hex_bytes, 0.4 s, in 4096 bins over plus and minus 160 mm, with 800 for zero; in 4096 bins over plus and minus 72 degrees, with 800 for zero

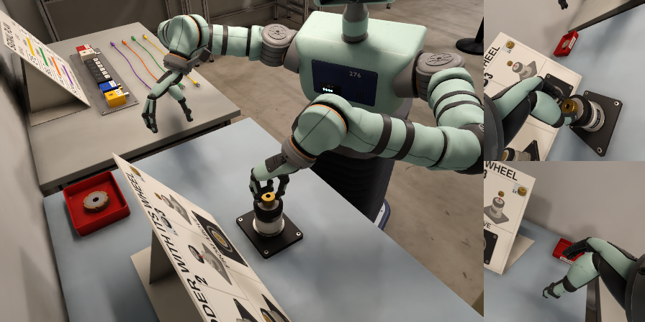R -187 443 657, 18 91 -37, -89 -1 -45, 70, tips 13 -2 105, 18 81 106, 4 81 106. L 21 513 481, 1 100 0, 100 -1 9, 13, tips 13 -22 104, 12 -58 105, 5 -38 53. Base. Camera 619, -4 65 76, 100 6 0

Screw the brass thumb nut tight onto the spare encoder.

8008008008008008002138008008008008008008008008007FF7FD8017F87FACBEFFF800800800800800800800800800800800800
